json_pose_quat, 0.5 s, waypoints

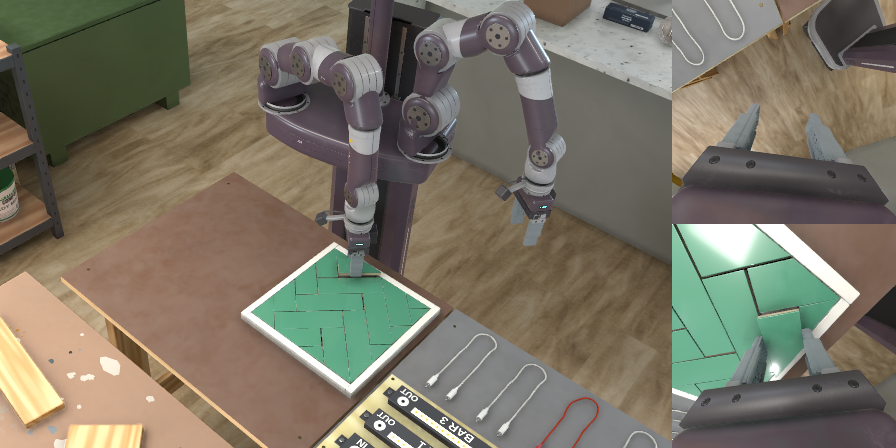R 240 114 46, 0 0 -100, -86 -50 0, 51. L 107 469 212, 0 0 -100, -78 -62 0, 66. Base. Camera 1523 605 1382, -69 -29 -66, -44 90 6
{"right": {"position": [0.240, 0.114, 0.046], "rotation": [0.002, -0.867, 0.499, 0.001], "gripper": 0.051}, "left": {"position": [0.107, 0.469, 0.212], "rotation": [0.002, -0.901, 0.433, -0.001], "gripper": 0.066}, "base": [0.000, 0.000, 0.000]}

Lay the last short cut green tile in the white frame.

{"right": {"position": [0.241, 0.114, 0.037], "gripper": 0.045}, "left": {"position": [0.108, 0.469, 0.212], "rotation": [0.002, -0.901, 0.433, 0.002]}}
